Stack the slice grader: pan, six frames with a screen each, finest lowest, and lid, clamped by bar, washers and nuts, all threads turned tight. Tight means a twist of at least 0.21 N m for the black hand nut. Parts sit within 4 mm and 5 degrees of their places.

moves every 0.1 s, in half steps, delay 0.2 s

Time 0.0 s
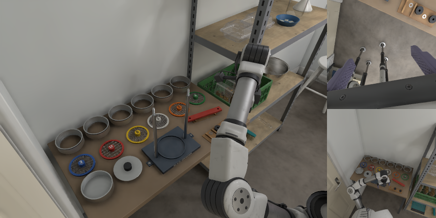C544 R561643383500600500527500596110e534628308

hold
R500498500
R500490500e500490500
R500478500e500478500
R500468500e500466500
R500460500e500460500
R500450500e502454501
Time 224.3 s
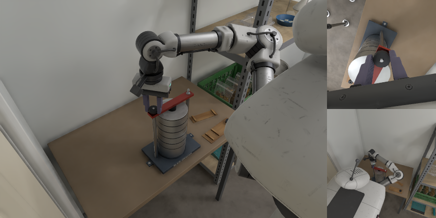C544 R490637388499600500406499534031e576591413

R499500502499562497500
R499500502499522497500
hold
R499500502501492498500
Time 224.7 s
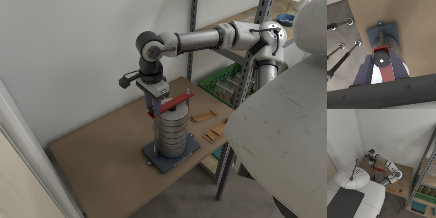C544 R490637388499600500439499579033e577587411

R500500500500456500500
R500500500499418502500e487552527
R500500500499398502500
R500500500502394501500
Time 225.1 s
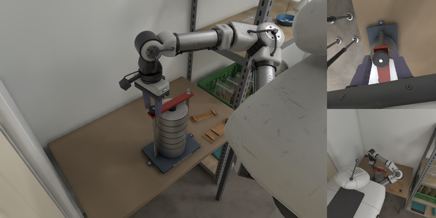C544 R490637388500600500424500565041e576588412

R500500500502394501500e488532514
R500500500500394500500e493518508
R500500500500396500500e500498500
R500502500499396502500e500500500
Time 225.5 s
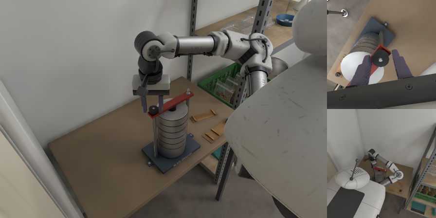C544 R490637388500600500400500492041e573599417

R500500500499394502500e502502501
R500500500499394502500e501498498
R500500500502394501500e499502502
R500500500502394501500e500498500
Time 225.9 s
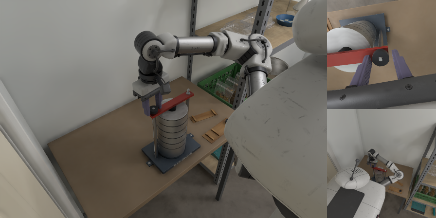C544 R490637388500600500435500424041e572600417

R500500500499394502500e500502500
R500500500499396502500e503500499
R500500500499394502500e501496498
R500500500500394500500e497502501
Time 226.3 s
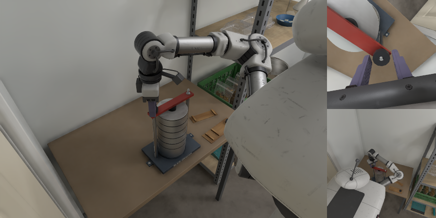C544 R490637388500600500507500400041e572599417

R500500500500394500500e500498500
R500500500499394502500e496510503
R500500500499396502500e499504502
R500500500500396500500e499504502
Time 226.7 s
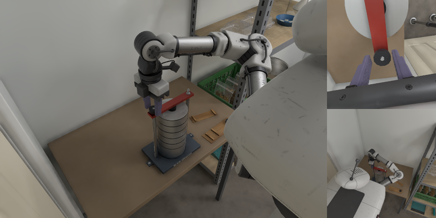C544 R490637388500600500576500435041e572599417

R500500500500394500500e500498500
R500500500499394502500e501498498
R500500500499394502500e500500500
R500500500500394500500e500498500
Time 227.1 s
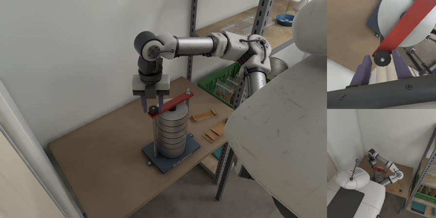C544 R490637388500600500600500507041e572600418

R500500500500394500500e499502502
R500500500499394502500e500500500
R500500500499394502500e501496498
R500500500502402501500e500498500
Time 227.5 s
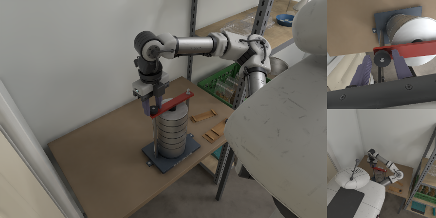C544 R490637388500600500565500576041e572600418

R500500500500438500500
hold
R500500500500498500500
R500500500500500500460
